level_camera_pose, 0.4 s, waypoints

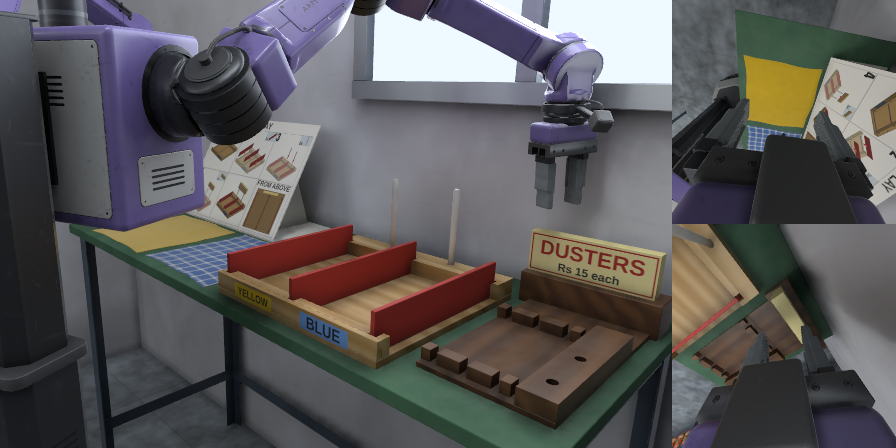R 364 173 866, 6 100 4, 93 -7 36, 48. L -485 99 1374, 0 100 0, 73 0 68, 94. Base. Camera 349, 0 25 97, 100 -2 0
R591543467506600504593493536048 L379525593500600500573500568094 B500500500

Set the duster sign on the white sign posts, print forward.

R603545458506600507572491569048
